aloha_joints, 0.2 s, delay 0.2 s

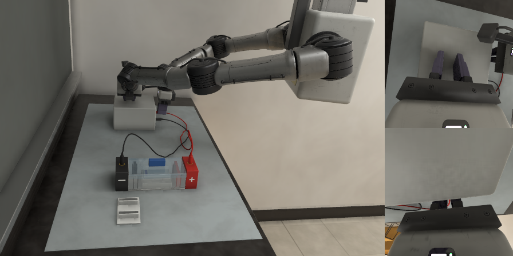R joints 71 34 -94 85 72 -70 40, 574 -179 43, 8 2 -100, 25 -97 0, 11. L joints 73 -5 -84 30 114 -49 121, 704 -104 122, 17 -69 -70, -97 -24 0, 24. Torso joints 464. Base. Camera 392 1192 573, 2 -92 -40, -99 -7 10
[1.271, -0.081, -1.465, 0.519, 1.983, -0.849, 2.108, 0.25, 1.239, 0.588, -1.645, 1.484, 1.251, -1.230, 0.705, 0.12, 0.464, 0.000, 0.000, 0.000]

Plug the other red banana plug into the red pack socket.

[1.252, -0.089, -1.469, 0.498, 1.981, -0.849, 2.095, 0.26, 1.245, 0.562, -1.631, 1.437, 1.255, -1.222, 0.681, 0.00, 0.463, 0.000, 0.000, 0.000]
